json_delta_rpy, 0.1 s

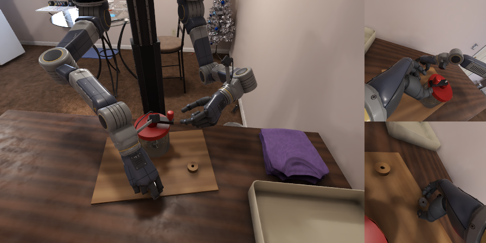R 707 -122 30, 0 0 -100, 94 34 0, 46, tips 15 16 124, 24 77 125, 6 77 125, -10 40 66, -21 39 60. L 582 25 172, -32 -85 -41, -93 36 -1, 25, tips 14 -19 124, 15 -74 125, 6 -44 74, -10 -40 66, -21 -39 60. Base. Camera 1004 -111 556, -70 21 -68, 29 96 0

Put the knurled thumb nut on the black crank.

{"right": {"position": {"x": 0.1, "y": 0.1, "z": -1.4}, "grip": 0.48}}
